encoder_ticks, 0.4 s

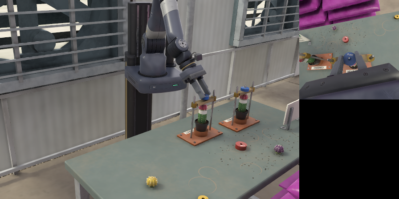R joints 6 33 104 74 23 80, 570 28 192, 58 32 -75, 48 -88 0, 35. Torso joints 528. Camera 1603 -618 646, -86 34 -38, 36 93 3
2121,2424,3230,2885,2313,2958,35,528

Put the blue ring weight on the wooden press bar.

2121,2438,3232,2922,2309,2919,32,528
